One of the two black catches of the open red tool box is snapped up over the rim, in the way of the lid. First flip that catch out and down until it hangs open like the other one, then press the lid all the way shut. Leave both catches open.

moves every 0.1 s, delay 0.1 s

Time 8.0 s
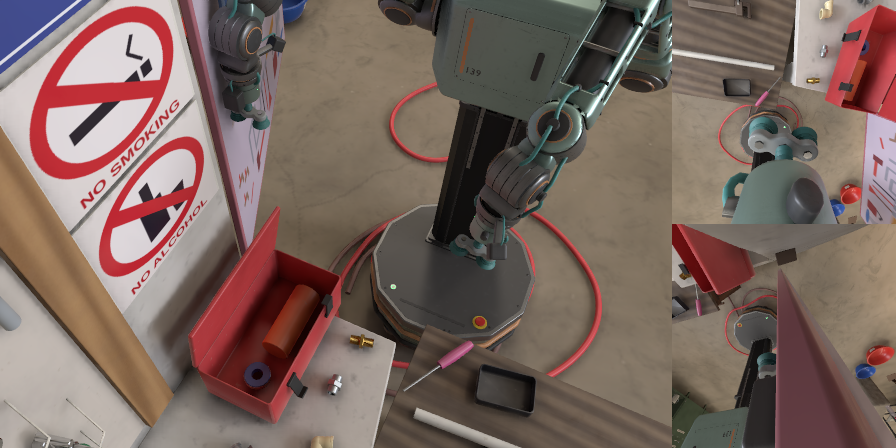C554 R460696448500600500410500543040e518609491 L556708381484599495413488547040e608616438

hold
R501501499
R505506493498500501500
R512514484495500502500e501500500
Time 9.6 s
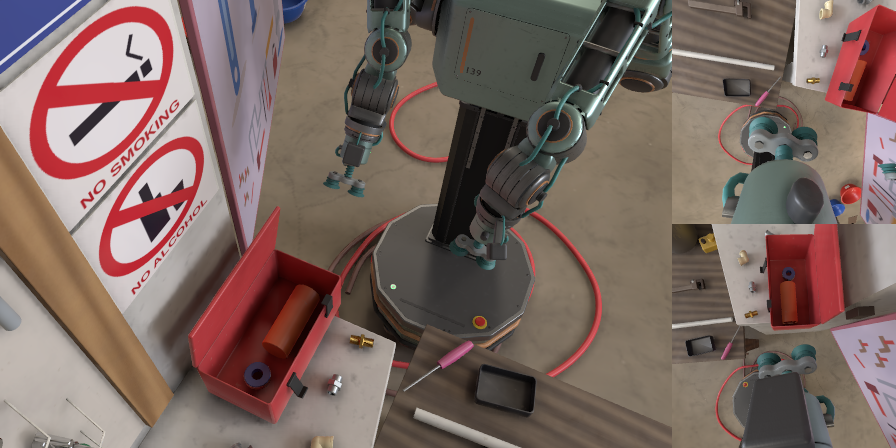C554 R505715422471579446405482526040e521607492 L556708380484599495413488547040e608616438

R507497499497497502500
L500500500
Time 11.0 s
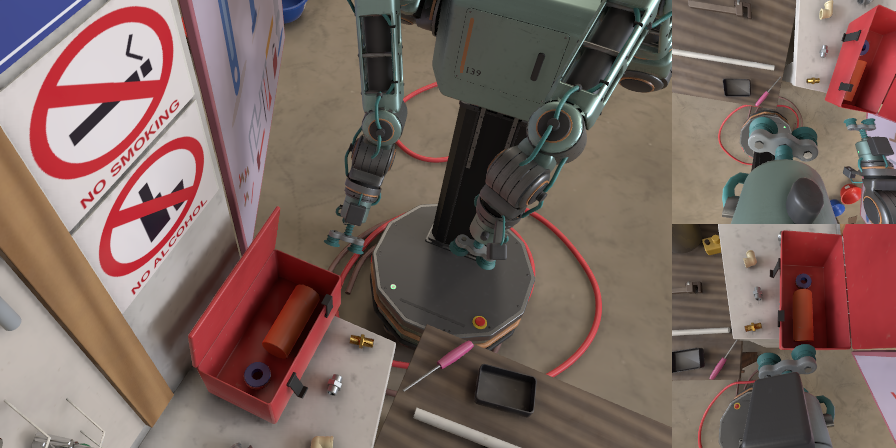C554 R504744407471575440404480521040e515629467 L556708380484599495413488547040e608616438

R491526485
R494516490500499500500
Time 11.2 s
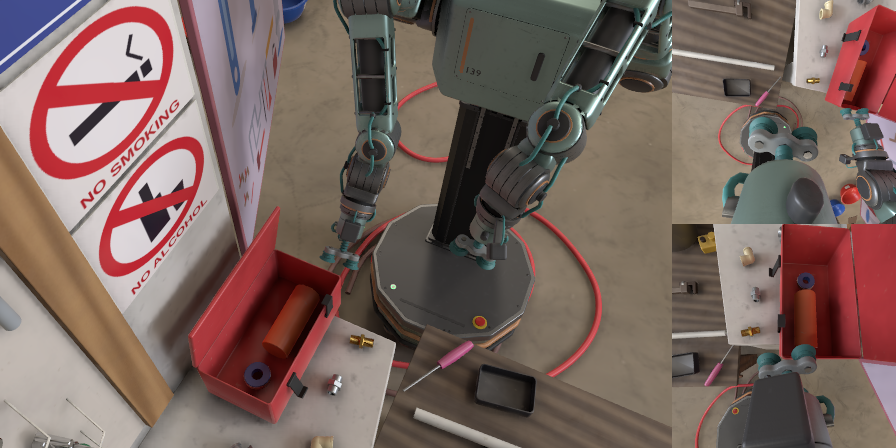C554 R501751403471575440404480521040e513636462 L556708380484599495413488547040e608616438

R497507495
hold
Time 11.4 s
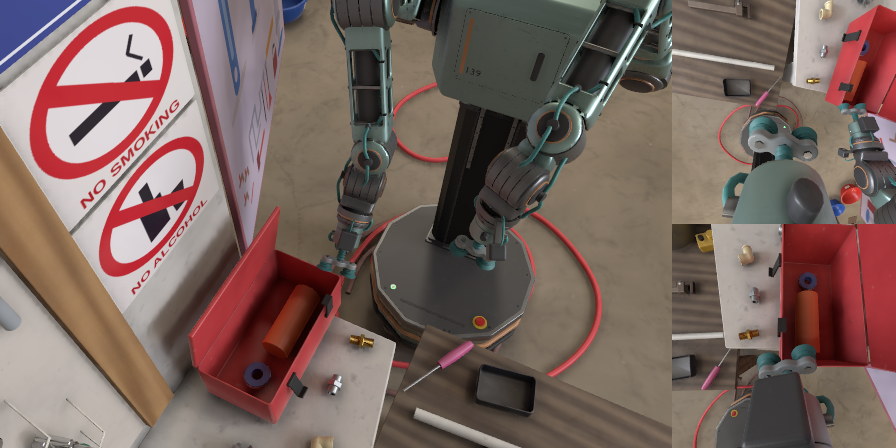C554 R500754401471575440404480521040e512640459 L556708380484599495413488547040e608616438

hold
hold
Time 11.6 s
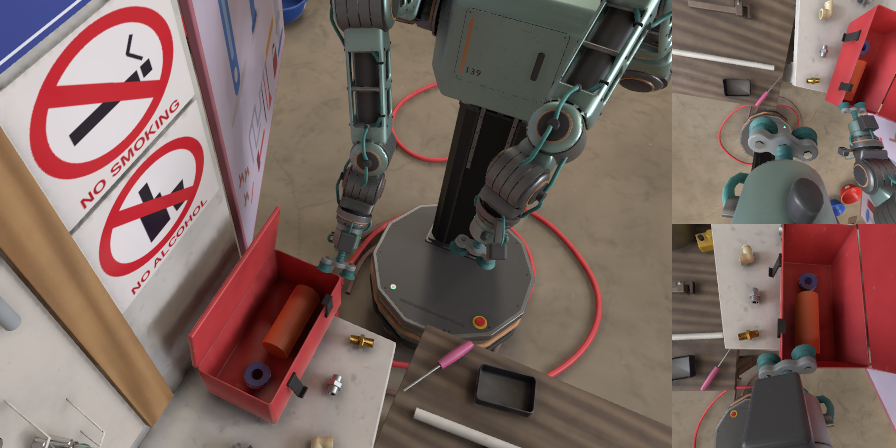C554 R500754400471575440404480520040e511641459 L556708381484599495413488547040e608616438

R498506496
R496513491500500501500
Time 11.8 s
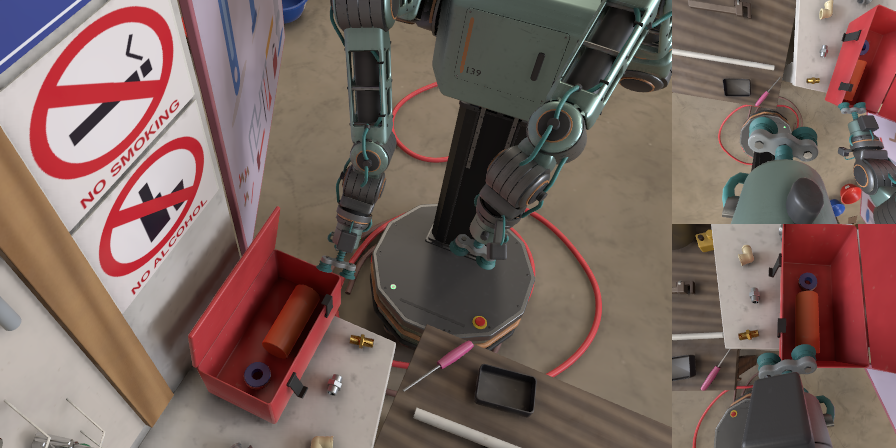C554 R500754400471575440404480521040e511641459 L556708381484599495413488547040e608616438

R495517488
R495516488500499501500
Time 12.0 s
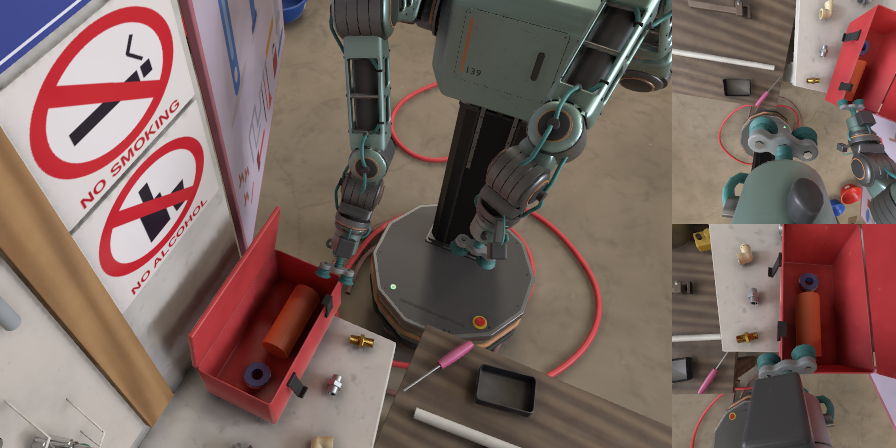C554 R499757398471574440404479520040e511643458 L556708381484599495413488547040e608616438

R495514489
R496512490501498501500
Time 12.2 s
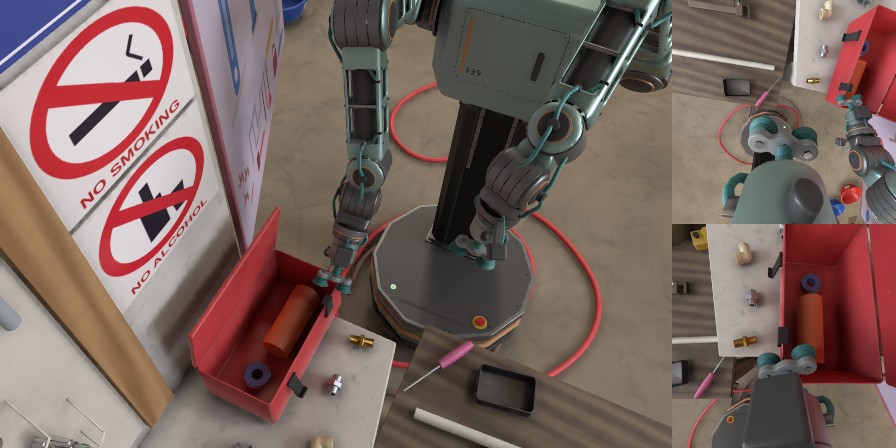C554 R498761395471574440404479520040e511647456 L556708380484599495413488547040e608616438

R496509490501496503500
R496507492502493505500
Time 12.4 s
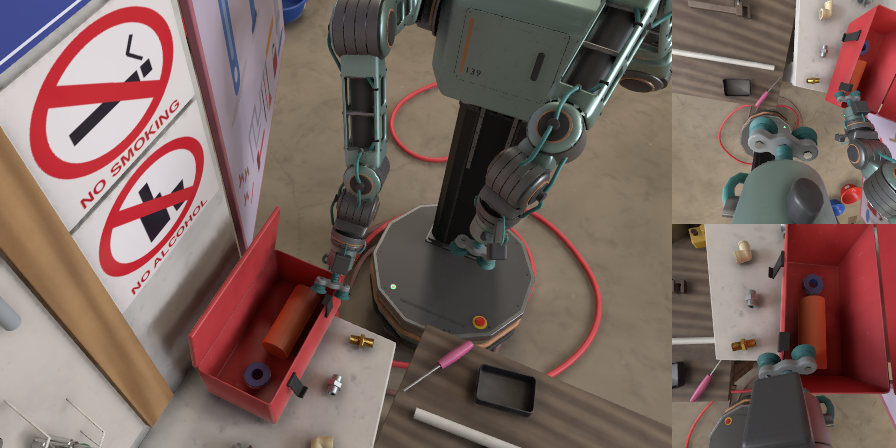C554 R497763393471575440404478518040e511650454 L556708380484599495413488547040e608616438

R498503494503492507500
R499500496504491508500
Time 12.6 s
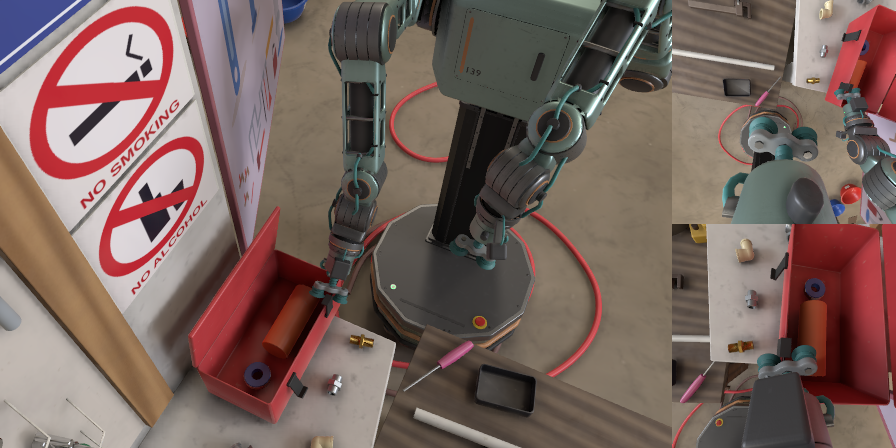C554 R496764392471574440404473512040e511652453 L556708381484599495413488547040e608616438

R500499497504489509500
R501498496505488509500
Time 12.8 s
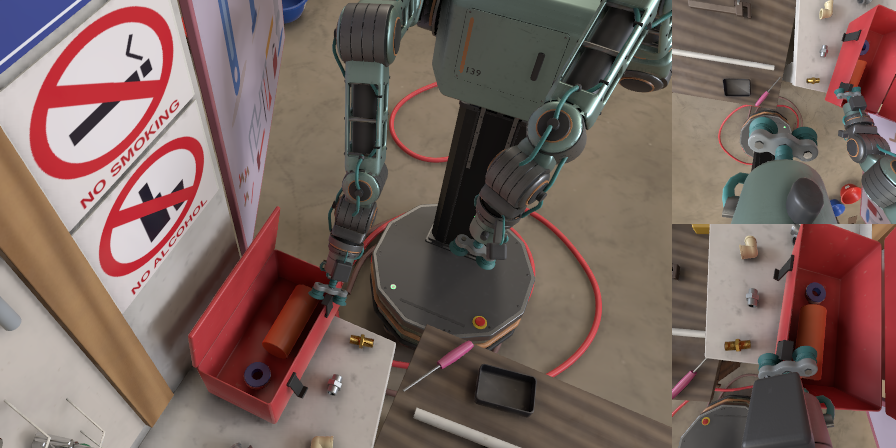C554 R496764391471574440406467505040e513652453 L556708381484599495413488547040e608616438

R501498496505488510500
R500498496505487511500
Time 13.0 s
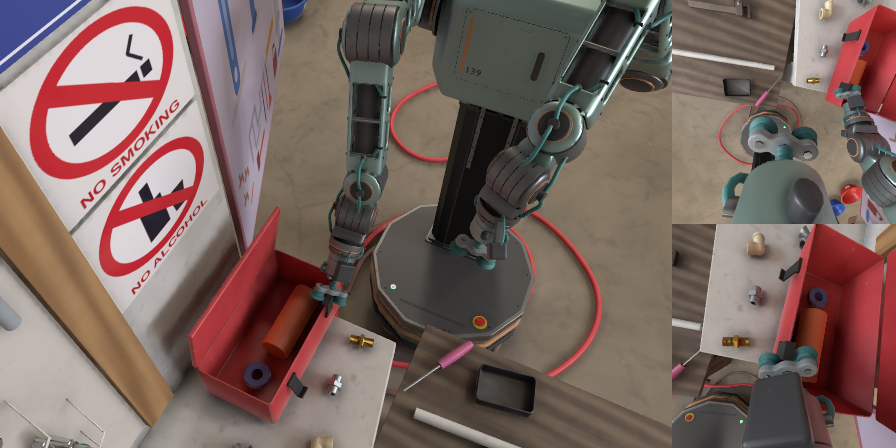C554 R497764390471575440408461496040e515652452 L556708381484599495413488547040e608616438

R501499498505486511500e503499500
R502499499505486511500e496500501
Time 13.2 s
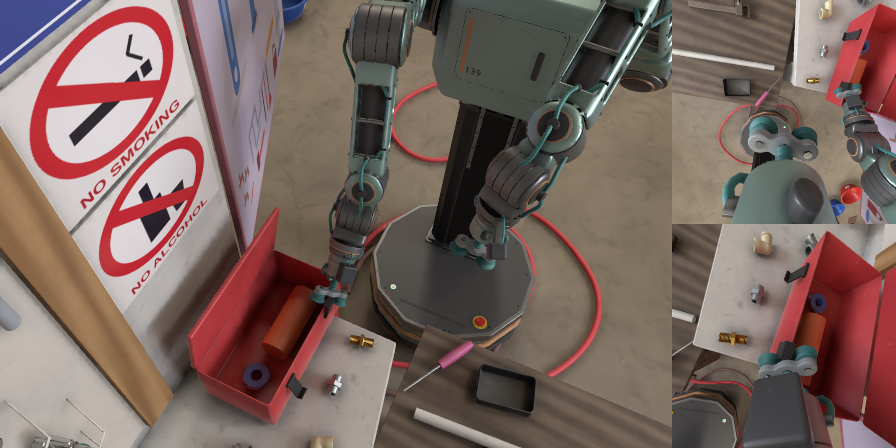C554 R497764390471574440413454485040e518652451 L556708380484599495413488547040e608616438

R503499499505487510500
R503499500505489509500
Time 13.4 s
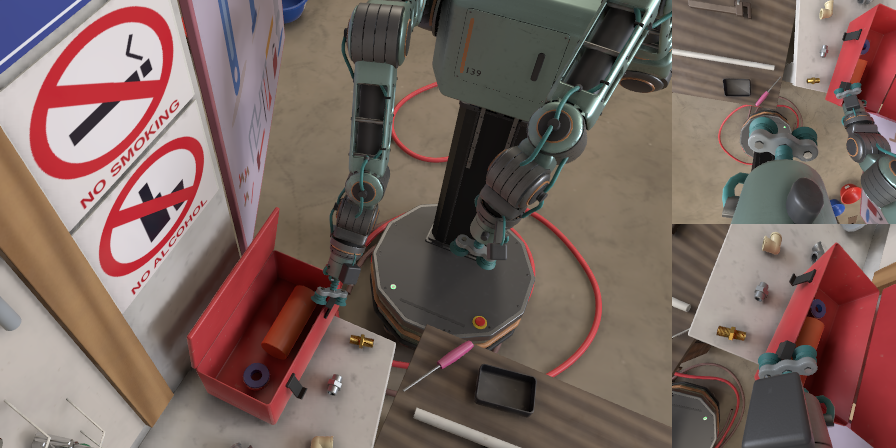C554 R497763389471574439419448475040e517652452 L556708380484599495413488547040e608616438

R502499500503493506500
hold
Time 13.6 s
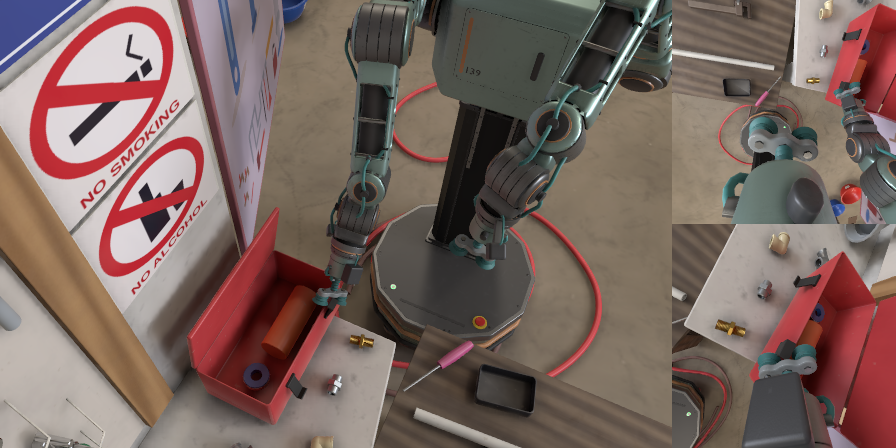C554 R498763389471574440424444467040e519652451 L556708381484599495413488547040e608616438

hold
hold
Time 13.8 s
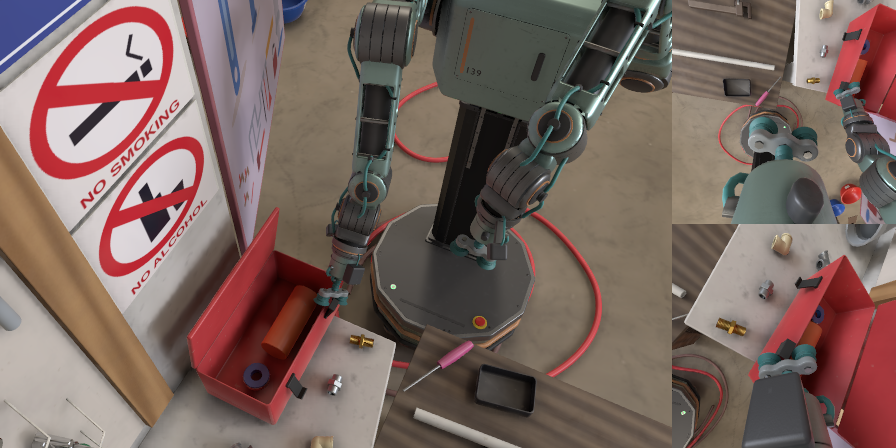C554 R498763389471574440425443466040e520652451 L556708380484599495413488547040e608616438

R501497500499501499500
R505495500499503498500
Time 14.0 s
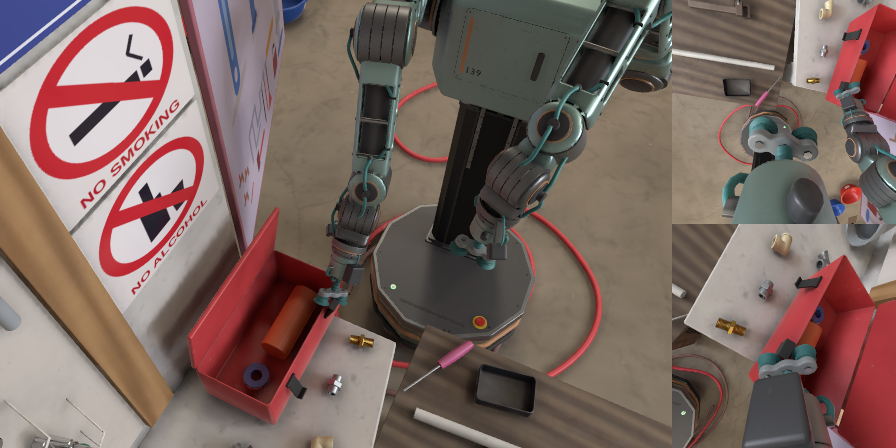C554 R498763389471574440425443466040e520652451 L556708380484599495413488547040e608616438

R511497497e495498502
R515501493500501499500e493504500
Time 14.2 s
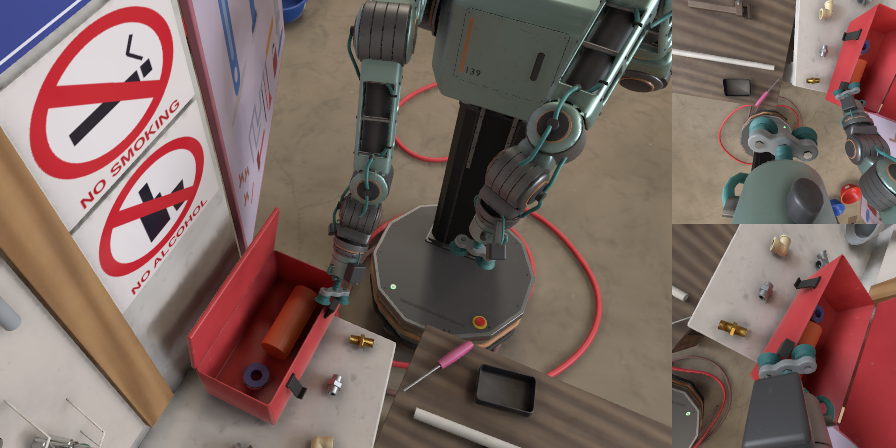C554 R499762389471574440423444468040e520651452 L556708381484599495413488547040e608616438

R516505492e499508497
R514508492499502498500
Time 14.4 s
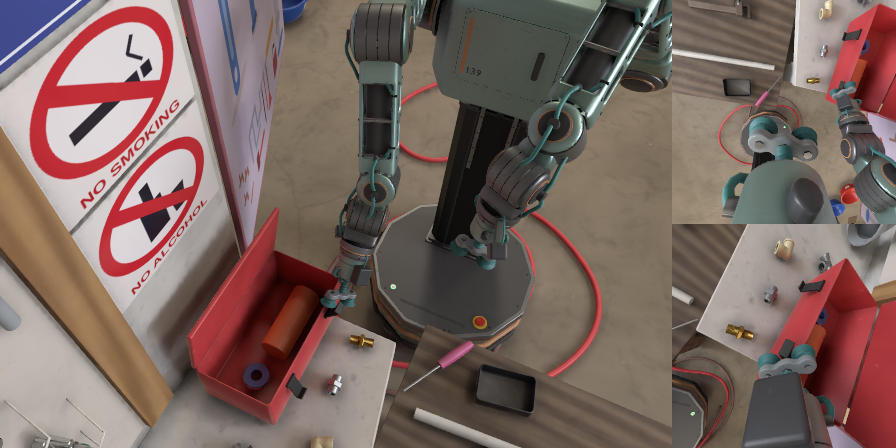C554 R502763388471574440423445469040e518652452 L556708381484599495413488547040e608616438

R510505493495512490500
R505499493491523482500
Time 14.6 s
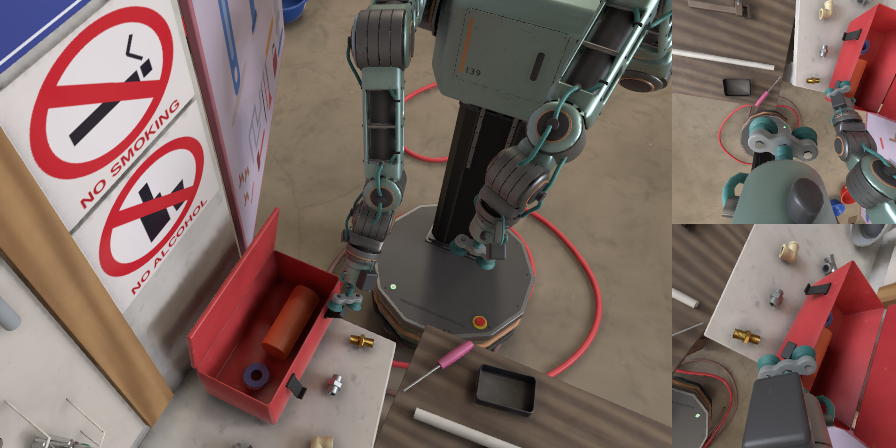C554 R505765386471574440420446472040e519654451 L556708381484599495413488547040e608616438

R502495493487532474500
R500495492485537470500
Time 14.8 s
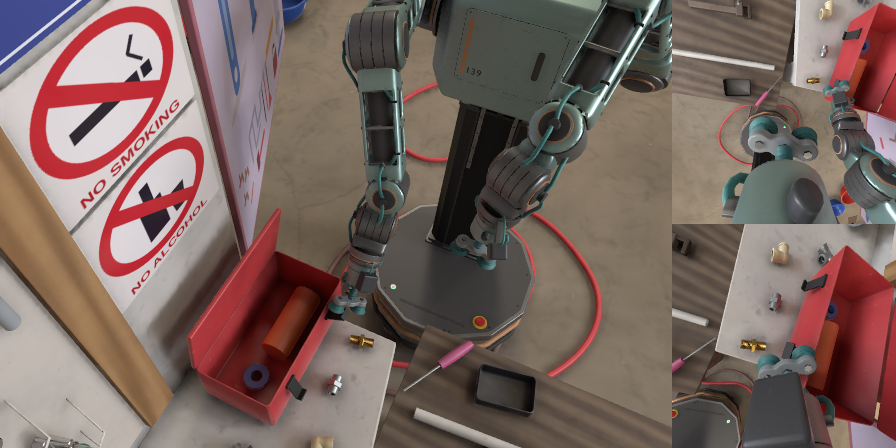C554 R506764385471574440409458493040e516655451 L556708380484599495413488547040e608616438

R498494492485538469500e478506505
R498496492486537470500e479508505
